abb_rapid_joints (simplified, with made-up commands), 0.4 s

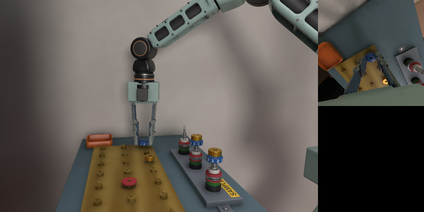R joints 51 40 18 84 -14 57 -106, 468 -362 893, 0 -1 -100, -97 25 0, 32. Torso joints 304. Base. Camera 568 377 1125, -19 -97 -17, -98 20 1
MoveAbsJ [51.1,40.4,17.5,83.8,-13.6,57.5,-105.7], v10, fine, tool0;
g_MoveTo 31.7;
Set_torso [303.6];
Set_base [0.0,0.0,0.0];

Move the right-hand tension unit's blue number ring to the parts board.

MoveAbsJ [51.0,41.0,17.4,83.9,-13.8,56.8,-105.6], v20, fine, tool0;
g_MoveTo 28.0;
Set_base [-0.1,0.0,0.0];
